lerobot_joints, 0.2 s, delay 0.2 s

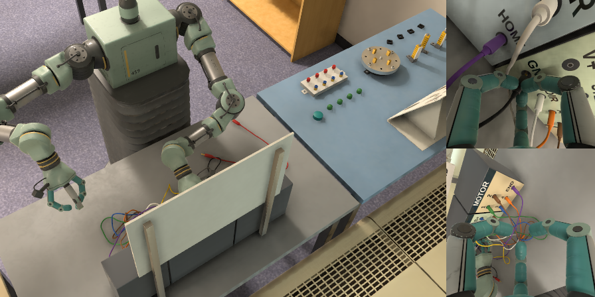R joints 68 82 -49 113 109 -92 -132, 490 -451 1090, 55 8 -83, -82 -13 -56, 27, tips 0 -21 132, 18 11 133, -18 11 132. L joints 66 0 -93 83 33 -98 -59, 639 -92 908, 89 -2 -45, 45 -3 89, 7, tips 0 10 130, 12 -5 132, -12 -5 133. Torso joints 382. Base. Camera 1300 -538 2317, -49 37 -79, 57 82 3
{"right_j1.pos": 67.9, "right_j2.pos": 82.2, "right_j3.pos": -49.1, "right_j4.pos": 113.1, "right_j5.pos": 109.4, "right_j6.pos": -91.6, "right_j7.pos": -131.7, "right_grip.pos": 19, "right_thumb_x.pos": 0.0, "right_thumb_y.pos": -21.4, "right_thumb_z.pos": 132.5, "right_index_x.pos": 18.4, "right_index_y.pos": 11.1, "right_index_z.pos": 132.8, "right_middle_x.pos": -18.5, "right_middle_y.pos": 11.1, "right_middle_z.pos": 132.3, "left_j1.pos": 66.2, "left_j2.pos": 0.1, "left_j3.pos": -93.3, "left_j4.pos": 83.3, "left_j5.pos": 32.6, "left_j6.pos": -98.0, "left_j7.pos": -58.9, "left_grip.pos": 5, "left_thumb_x.pos": 0.0, "left_thumb_y.pos": 9.5, "left_thumb_z.pos": 129.6, "left_index_x.pos": 11.9, "left_index_y.pos": -5.3, "left_index_z.pos": 132.4, "left_middle_x.pos": -11.7, "left_middle_y.pos": -4.7, "left_middle_z.pos": 132.6, "t1.pos": 381.8, "forward.pos": 0.0, "left.pos": 0.0, "turn_left.pos": 0.0}

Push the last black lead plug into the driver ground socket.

{"right_j1.pos": 67.9, "right_j2.pos": 81.9, "right_j3.pos": -49.1, "right_j4.pos": 112.7, "right_j5.pos": 109.4, "right_j6.pos": -91.7, "right_j7.pos": -131.8, "right_grip.pos": 19, "right_thumb_x.pos": 0.0, "right_thumb_y.pos": -21.3, "right_thumb_z.pos": 132.5, "right_index_x.pos": 18.2, "right_index_y.pos": 11.3, "right_index_z.pos": 132.6, "right_middle_x.pos": -18.8, "right_middle_y.pos": 11.2, "right_middle_z.pos": 132.7, "left_j1.pos": 66.7, "left_j2.pos": -0.3, "left_j3.pos": -93.7, "left_j4.pos": 80.8, "left_j5.pos": 32.3, "left_j6.pos": -95.2, "left_j7.pos": -60.0, "left_grip.pos": 0, "left_thumb_x.pos": 0.0, "left_thumb_y.pos": 2.3, "left_thumb_z.pos": 125.9, "left_index_x.pos": -3.3, "left_index_y.pos": 1.6, "left_index_z.pos": 121.1, "left_middle_x.pos": 3.4, "left_middle_y.pos": 2.2, "left_middle_z.pos": 121.4, "t1.pos": 381.8, "forward.pos": 0.0, "left.pos": 0.0, "turn_left.pos": 0.0}
